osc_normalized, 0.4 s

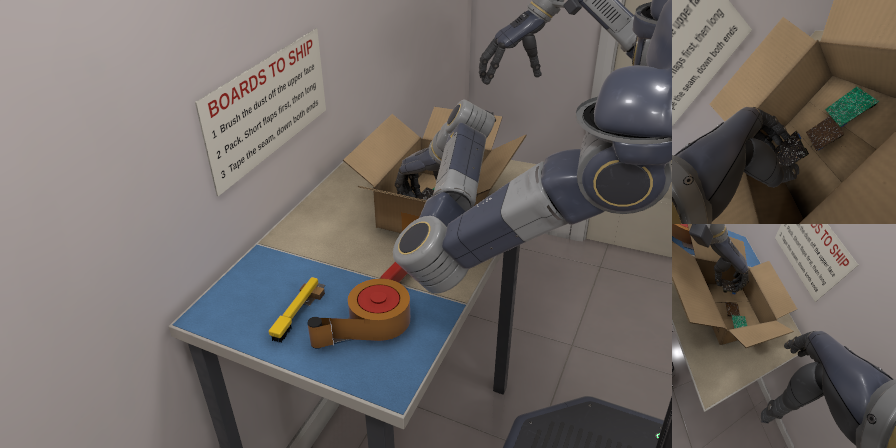R 402 -395 216, 0 0 -100, 82 57 0, 96, tips 15 -12 123, 21 106 124, 4 106 125, -13 107 122, -28 104 102. L 474 -66 68, 1 0 -100, -97 25 -1, 39, tips 15 -16 124, 21 -70 126, 4 -71 125, -12 -66 121, -27 -67 109. Base. Camera 14 971 788, 46 -69 -57, -86 -50 -9

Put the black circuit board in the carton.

[0.000, 0.000, 0.000, 0.000, 0.000, 0.000, -1.00, 0.000, 0.000, 0.000, 0.000, 0.000, 0.000, 0.000, 0.000, 0.000, 0.000, 0.000, 0.000, 0.000, 0.000, 0.000, 0.001, -0.001, -0.225, 0.003, -0.005, 0.000, 0.48, 0.000, 0.000, 0.000, 0.000, 0.000, 0.000, 0.000, 0.000, 0.000, 0.000, 0.000, 0.000, 0.000, 0.000, 0.000, 0.000, 0.000, 0.000]
